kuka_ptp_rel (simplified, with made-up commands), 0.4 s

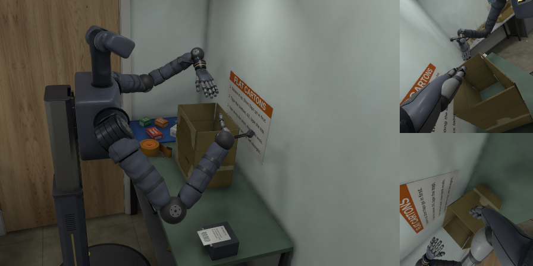R joints 35 33 -19 111 84 -73 133, 534 -68 387, 13 98 15, 30 10 -95, 96, tips 15 -25 116, 21 118 117, 4 118 118, -13 119 114, -28 115 94. L joints 59 45 -23 77 103 -103 -57, 546 292 370, 1 -21 -98, -8 97 -21, 29, tips 55 -104 74, 27 -143 97, 5 -153 103, -17 -145 97, -40 -120 88. Torso joints 769. Base. Camera -6 -1350 1153, 28 82 -50, 96 -28 8

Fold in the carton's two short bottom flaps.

R: PTP_REL {A1 2.82, A2 -3.18, A3 -3.14, A4 -2.35, A5 -0.78, A6 -0.58, A7 -0.61}
L: PTP_REL {A1 -0.64, A2 0.88, A3 0.54, A4 0.40, A5 0.32, A6 0.02, A7 0.01}
L: GRIP(29.6)
SET_base({forward 0.0, left 0.0, turn_left -2.36})
